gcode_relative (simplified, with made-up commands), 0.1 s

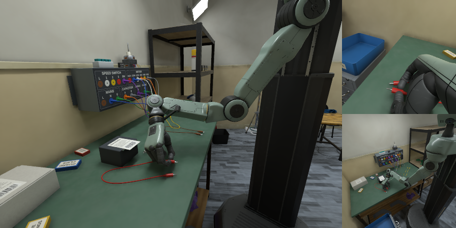R 506 -271 827, -15 40 -90, 93 38 1, 0, tips 22 42 128, 25 67 130, 8 54 76, -13 50 69. Base. Camera 868 90 1173, -69 -67 -28, -69 73 -3

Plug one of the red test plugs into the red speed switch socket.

G91 G1 X-6.8 Y7.5 Z11.6 A-0.6 B-0.1 C-2.6 S0.0
M100 (thumb) -0.1 1.9 -0.9
